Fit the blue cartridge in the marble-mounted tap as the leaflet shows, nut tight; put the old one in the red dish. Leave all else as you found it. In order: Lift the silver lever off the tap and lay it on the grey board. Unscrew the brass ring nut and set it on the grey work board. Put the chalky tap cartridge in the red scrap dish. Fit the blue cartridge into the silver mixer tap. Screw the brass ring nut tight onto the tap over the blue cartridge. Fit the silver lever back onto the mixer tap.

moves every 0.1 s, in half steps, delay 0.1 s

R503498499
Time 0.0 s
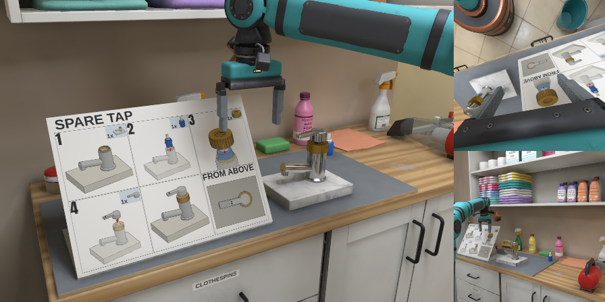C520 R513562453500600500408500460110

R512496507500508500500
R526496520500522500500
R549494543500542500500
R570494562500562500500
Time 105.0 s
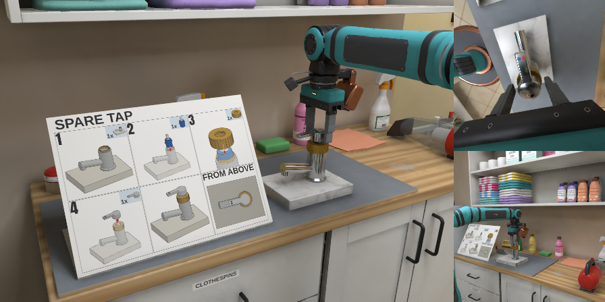C520 R559582499500600500453500588060

R504430488500500500540
R507432479
R514438465
R520442450
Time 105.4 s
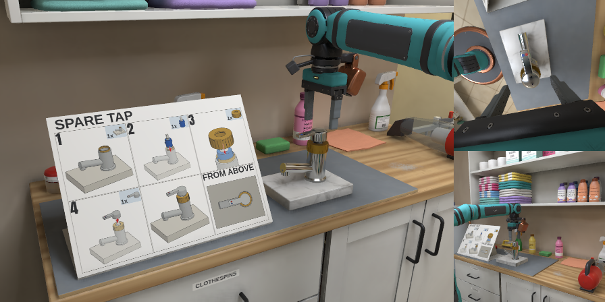C520 R559571497500600500453500588100

R522448446
R520456450
R514470465
hold
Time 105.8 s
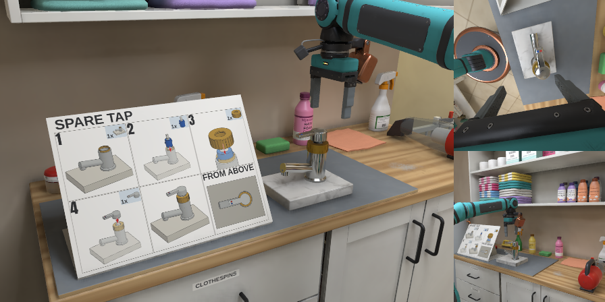C520 R563562489500600500453500588100

R504494493
hold
hold
hold
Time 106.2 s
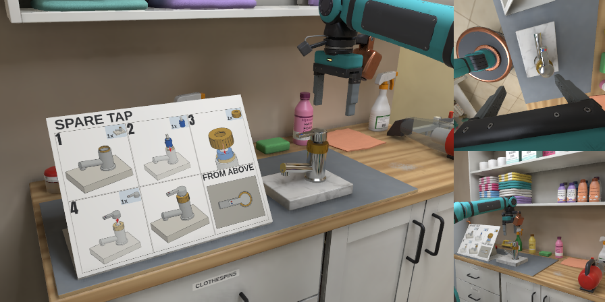C520 R563561487500600500453500588100

hold
hold
hold
hold
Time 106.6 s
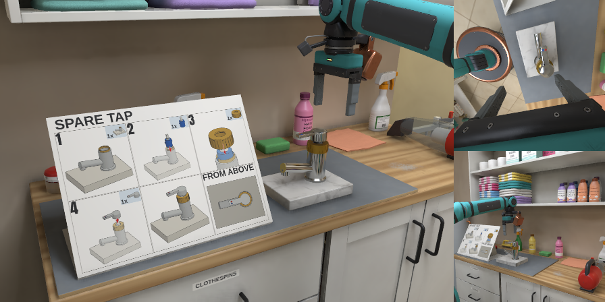C520 R563561487500600500453500588100

hold
hold
hold
hold
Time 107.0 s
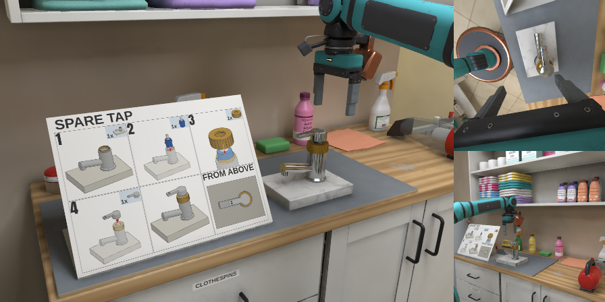C520 R563561487500600500453500588100

done
